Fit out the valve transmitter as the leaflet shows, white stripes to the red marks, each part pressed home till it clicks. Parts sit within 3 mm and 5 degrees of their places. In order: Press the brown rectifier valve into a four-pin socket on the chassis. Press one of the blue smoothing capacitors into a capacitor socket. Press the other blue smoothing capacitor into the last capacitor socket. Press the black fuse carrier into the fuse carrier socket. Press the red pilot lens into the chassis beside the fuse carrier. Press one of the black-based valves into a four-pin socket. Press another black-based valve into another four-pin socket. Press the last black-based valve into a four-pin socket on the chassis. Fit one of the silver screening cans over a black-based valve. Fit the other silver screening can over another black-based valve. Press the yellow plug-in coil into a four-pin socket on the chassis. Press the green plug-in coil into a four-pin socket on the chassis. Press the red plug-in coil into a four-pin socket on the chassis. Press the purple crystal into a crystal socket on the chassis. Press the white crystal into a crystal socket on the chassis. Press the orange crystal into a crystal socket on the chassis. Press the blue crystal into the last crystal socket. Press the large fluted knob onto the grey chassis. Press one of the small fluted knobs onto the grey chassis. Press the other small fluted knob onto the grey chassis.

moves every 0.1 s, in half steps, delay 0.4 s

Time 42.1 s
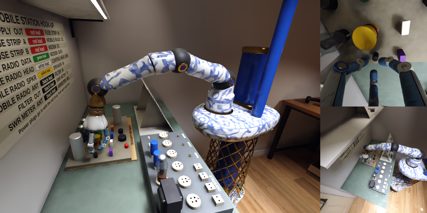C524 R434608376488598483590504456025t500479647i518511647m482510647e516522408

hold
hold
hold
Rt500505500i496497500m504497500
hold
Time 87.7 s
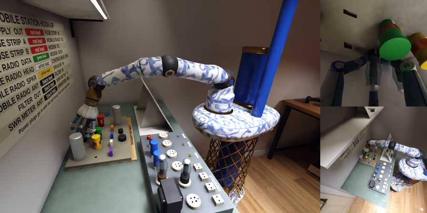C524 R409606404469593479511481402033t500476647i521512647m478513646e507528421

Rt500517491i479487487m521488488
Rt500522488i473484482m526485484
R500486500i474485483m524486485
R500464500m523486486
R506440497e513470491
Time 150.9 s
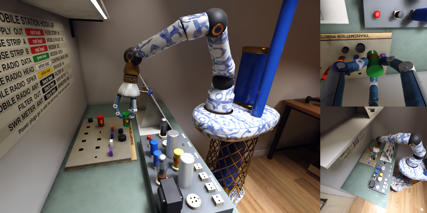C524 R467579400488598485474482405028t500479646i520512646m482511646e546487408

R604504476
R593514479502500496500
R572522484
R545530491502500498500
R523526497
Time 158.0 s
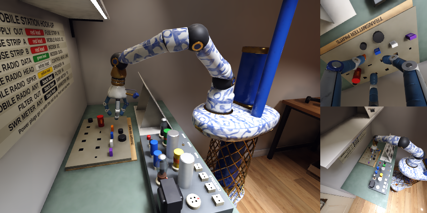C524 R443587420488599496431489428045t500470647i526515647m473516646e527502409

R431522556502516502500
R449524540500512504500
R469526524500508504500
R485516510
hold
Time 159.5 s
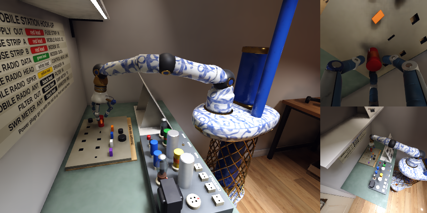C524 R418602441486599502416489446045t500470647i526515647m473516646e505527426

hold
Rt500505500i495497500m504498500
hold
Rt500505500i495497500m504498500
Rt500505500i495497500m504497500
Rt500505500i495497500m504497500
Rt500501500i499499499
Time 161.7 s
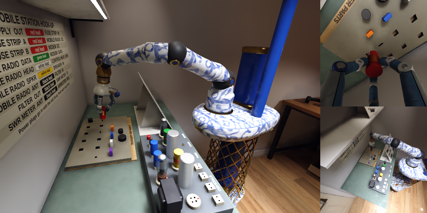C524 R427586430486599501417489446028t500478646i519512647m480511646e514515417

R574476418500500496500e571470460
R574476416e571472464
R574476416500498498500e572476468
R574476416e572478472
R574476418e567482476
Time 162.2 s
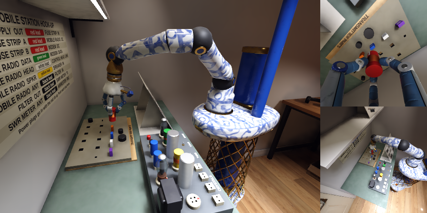C524 R447578408486599501417489446028t500478646i519511647m481511645e533502402

R572476418498500498500e565486480
R572478416
R574476416t500519491i476484485m522489488
R574476418t500515493i481487489m517491491
R572478418500498496500t500516493i480486488m518490491e552498488
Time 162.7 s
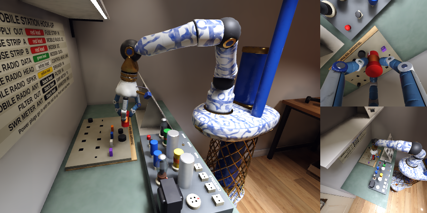C524 R469571384487599501417489445028t500478646i519511647m481511645e557495393

R572478418t500518492i477485486m521489489e548504486
R572476418t500521490i474483484m523488487e548504490
R574476418498500498500i473483483m525487486e543504491
R572478418e537506490
R572480418498498498500e533510490
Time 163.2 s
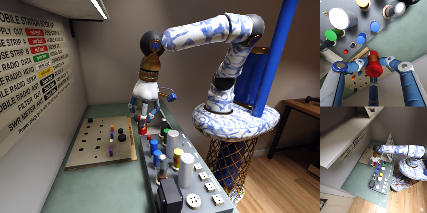C524 R488566364488599501417491445028t500478646i519511647m481511646e570493390

R572482418e530514487
R574488418t500519491i476484485m522488488e524520485
R572502418t500522489i473483483m524487486e520524482
R572520420498498498500e519530478
R556548436
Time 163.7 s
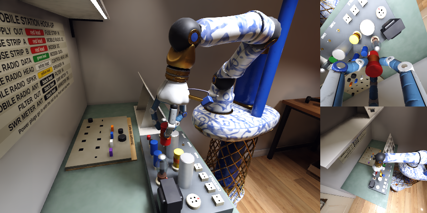C524 R508560342489599501417491444028t500478646i519511647m481511645e581495387

R533580464
R514596486
R502596498e512532481
R498580502e510530483
R498560502
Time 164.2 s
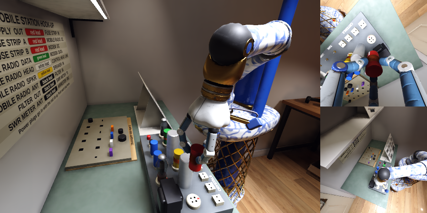C524 R525566323489599501418492444028t500478646i519511647m481511645e587502382

R500538502
hold
R500502502t500519491i476484485m521489488
Rt500515493i481486489m517492492
hold
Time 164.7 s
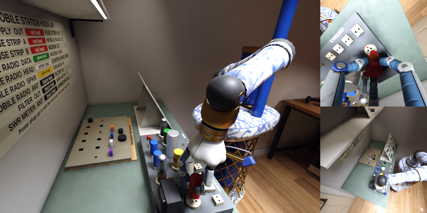C524 R526588322490599501418492444028t500478646i519511647m481511645e590510377

R502504502
R505512509502500500500i480487489
R505512511
hold
hold
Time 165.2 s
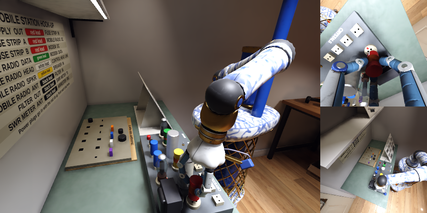C524 R526589322490599500418492444028t500478646i519511647m481511646e590511377

R500500500
hold
R500500500
R500502498
R500504498
R500504500
Rm516491492
R500502500
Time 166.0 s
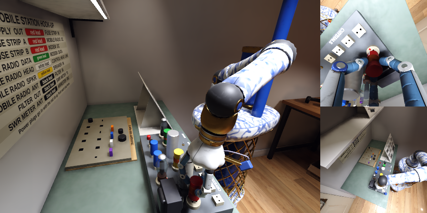C524 R527591323490599501418492444028t500478646i519511647m481511646e591511377

R500506500
R500512500
R500518500
R500520502
R500520502
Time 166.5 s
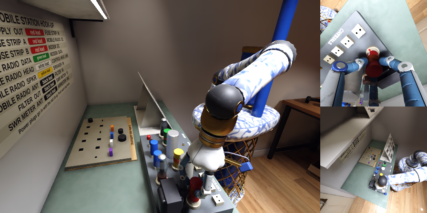C524 R527592323490599501418492443028t500478646i519511647m481511646e591512376

R500528500500500498500t501517492i477485486m519489490
R500530500t500519491i475485485m522487487
Rt500521490i473484483m524485486
R500516500
R498498500
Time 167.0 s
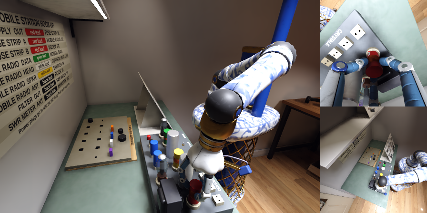C524 R527595323489599501418492443028t500479646i519512646m481512645e591512376

R498490500
R500490500
hold
R500492500
hold
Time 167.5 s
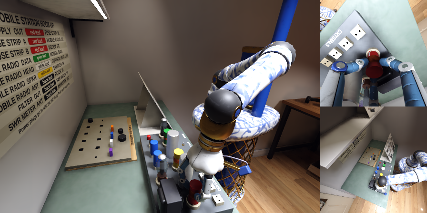C524 R527595323490600501418493443028t500478646i519511646m481511645e590512376

Rt500511495i485492493m513493494
Rt500501500i499500500m501500500
Rt500499500i501501500m499501500
Rt500499500i501501500m499501500
Rt500499499i501501499m499501499
Rt500498499i502501499m498501499
Rt500496499i503502499m497502499
Rt500497500
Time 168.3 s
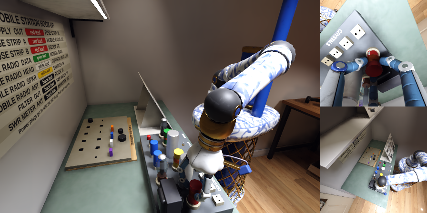C524 R527594323490600501418493443031t500476647i520512647m479512646e590512376

Ri503502500m498501500
Rt500499500m499501501
Rt500499500
Rm499501501
Rt500499501
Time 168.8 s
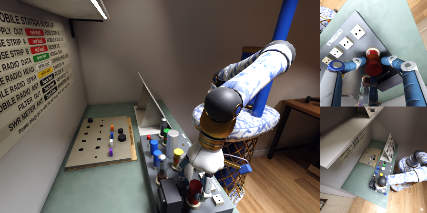C524 R527593323490600501418492444040t500472646i524514646m476514645e590511376

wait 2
R500478500t500505500i497498501m503498501e504496502
R498454502t500506500e503486508
R489436509t500506500i497497500m504498500e494474513
R478426517498498500500t500504500i495497500m505497500e486466516
R456432533498498498500t500504499i495497498m505497498e476464519
R436446547498496498500t500510496i487492494m513492494e463468520
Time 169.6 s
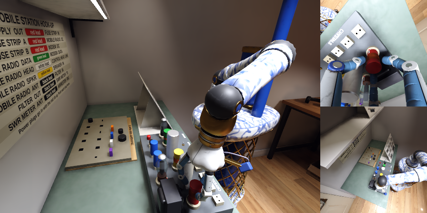C524 R527590323490600501418492444040t500473647i524514647m476514647e590511377

R421466557496496498500t500502499i498499499m502499499e456472517
R418486563496496498500t500506498i493496497m507496497e452480514
R416502563496494498500t500495502i505503503m495503503e448488512
R416512562
R416518562498496500500
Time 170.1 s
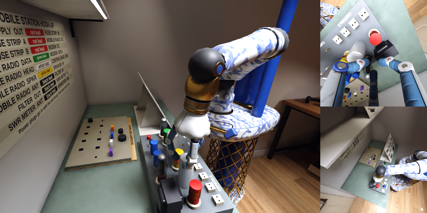C524 R513573333492600498419492442016t500483644i514508643m487508643e583501382

R418522563496494500500
R418524563496494498500
R418526561496496498500e435514508
R418528561496496500500e435520508
R420530561496494500500e430520516
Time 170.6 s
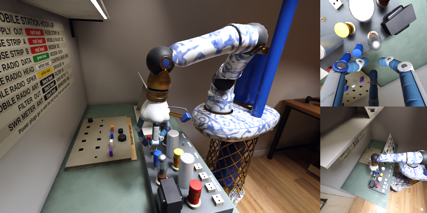C524 R493576348494600495422492438025t500479646i518510646m482510646e571499385

R420532561496494500500e427524520
R420534559496496500500e425528521
R423540557496496500500e424534525
R427548554494496497500e426540527
R440554547496496500500
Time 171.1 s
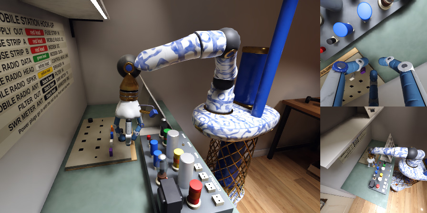C524 R471584364497600491425491435026t500479646i518510646m482511646e552503388

R453558537498498500500
R471552523498498500500
R484542512
R496524503
hold
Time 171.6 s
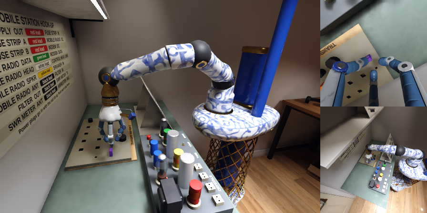C524 R452596378499599487427490432026t500479646i518511646m482511646e532513395

hold
hold
R504512500500500502500
R506526501
R504528500
R502524500
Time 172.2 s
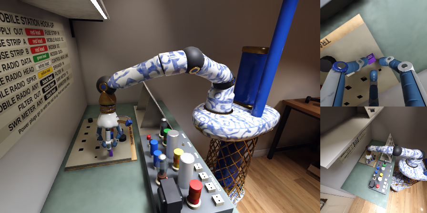C524 R449604380499599486428490432026t500479646i518511646m482511646e527519396

R502518500
R500512500
hold
hold
hold
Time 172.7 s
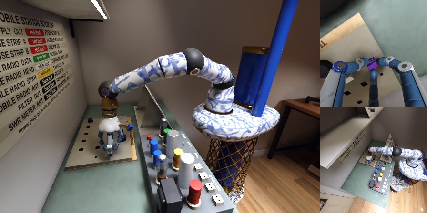C524 R450609380498599486428489432026t500479646i518511646m482511646e527520396

Rt500502500i498499500m502499500
Rt500504500i496498500m504498500
Rt500504500
Rt500504500i496498500m504498500
Rt500504500i496498500m504498500
Rt500504500i496498500m504498500
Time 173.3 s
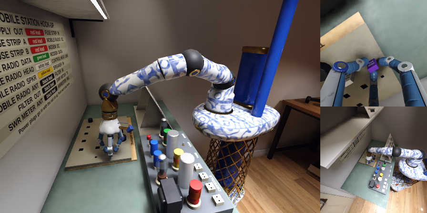C524 R450611379498599486428489432025t500479646i518510646m482510646e526521396

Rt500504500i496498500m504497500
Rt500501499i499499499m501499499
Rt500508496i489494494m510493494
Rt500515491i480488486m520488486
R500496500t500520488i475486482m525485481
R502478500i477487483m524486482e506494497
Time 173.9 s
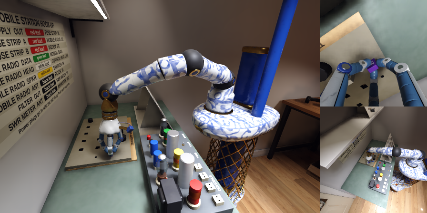C524 R450611379498599486428489432013t500485647i513508647m487508647e526521396

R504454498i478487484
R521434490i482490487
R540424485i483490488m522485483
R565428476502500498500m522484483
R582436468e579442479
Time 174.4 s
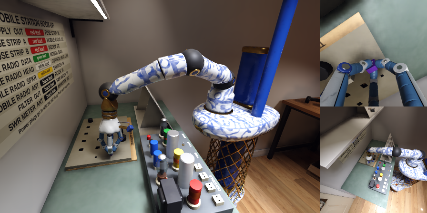C524 R450609380498599486428489432006t500487645i507504644m490507645e527520395

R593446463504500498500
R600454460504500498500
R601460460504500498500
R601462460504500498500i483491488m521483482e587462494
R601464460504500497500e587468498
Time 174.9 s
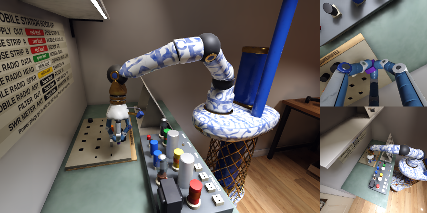C524 R463591375498599487428489432006t500487645i508504644m490507645e541506393

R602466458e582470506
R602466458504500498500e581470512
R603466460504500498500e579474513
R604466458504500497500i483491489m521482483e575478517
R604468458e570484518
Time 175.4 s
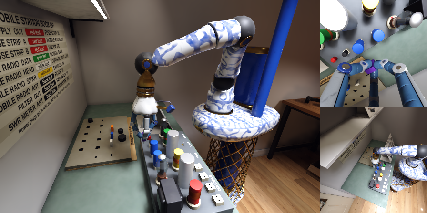C524 R492579363498599490428492431006t500487645i507504644m490507645e570491391

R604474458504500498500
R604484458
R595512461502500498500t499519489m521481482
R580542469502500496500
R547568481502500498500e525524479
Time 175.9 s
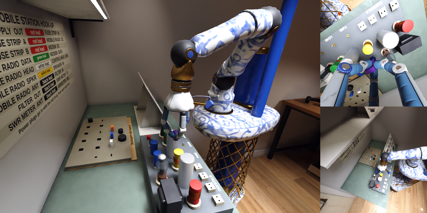C524 R517571354499600492428494431006t500487645i507504644m490507645e587486395

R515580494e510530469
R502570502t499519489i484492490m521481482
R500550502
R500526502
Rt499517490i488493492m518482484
